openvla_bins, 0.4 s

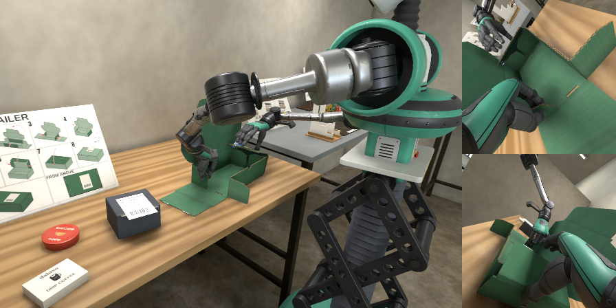R 76 -25 1248, -42 90 -13, -48 -34 -81, 96, tips 15 -13 123, 21 106 124, 4 106 125, -13 107 122, -28 104 102. L -97 83 1103, -24 84 48, -64 23 -73, 0, tips 15 -40 123, 23 -52 125, 6 -51 122, -10 -43 56, -22 -42 51. Base. Camera 1308, 6 -93 -36

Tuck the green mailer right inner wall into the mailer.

128 130 128 134 126 123 235 128 128 128 128 114 129 128 118 128 128 117 128 128 119 133 128 128 128 128 128 128 0 128 128 128 128 128 128 128 128 128 128 128 128 128 128 128 128 128 128
